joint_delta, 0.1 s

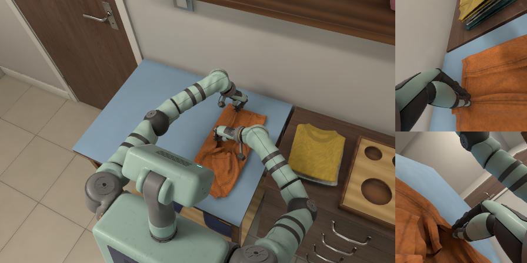R joints 66 27 -46 83 108 -56 -27, 539 86 40, 3 44 -90, 7 90 44, 0, tips 11 33 105, 18 41 105, 2 41 106. L joints 91 25 -55 38 105 -77 -5, 704 68 40, -9 11 -99, -60 79 14, 0, tips 12 -33 106, 19 -41 105, 2 -39 106. Torso joints 161. Base. Camera -49 -249 1125, 45 32 -83, 46 -89 -10

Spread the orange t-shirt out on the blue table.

R499503501502502499499500t504521491i498488495m502493496 L501498500496500500499500t502478491i497512494m502507496 B500500500
